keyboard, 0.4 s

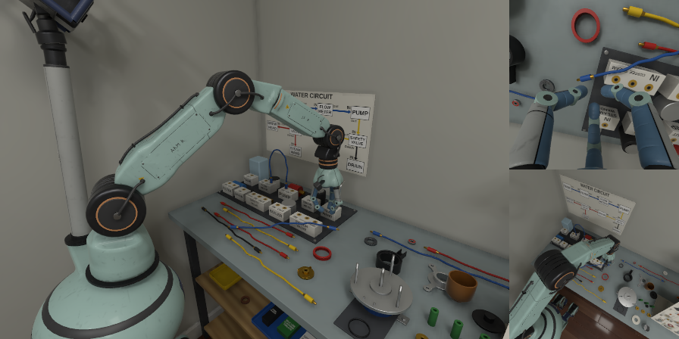R 225 476 794, 3 100 -6, -44 7 90, 24, tips 0 -20 147, 18 10 147, -17 10 147. Base. Camera 590, -2 38 93, 100 5 0

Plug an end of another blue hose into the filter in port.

> d2 f10 s9 k21 q2 l17 x1
